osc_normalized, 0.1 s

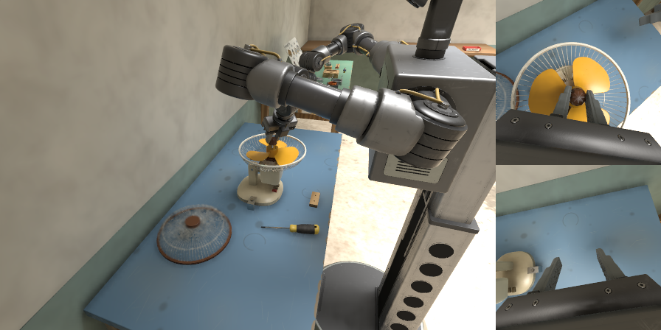R 520 -384 213, 54 5 -84, 9 -100 -1, 66. L 458 -67 257, 36 -37 -86, -73 -68 -1, 27. Base. Camera 206 800 728, 32 -77 -55, -93 -36 -3

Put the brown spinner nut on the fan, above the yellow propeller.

[0.000, 0.000, 0.000, 0.000, 0.000, 0.000, -0.19, -0.002, 0.000, -0.022, 0.000, 0.000, 0.000, 0.67, 0.000, 0.000, 0.000]
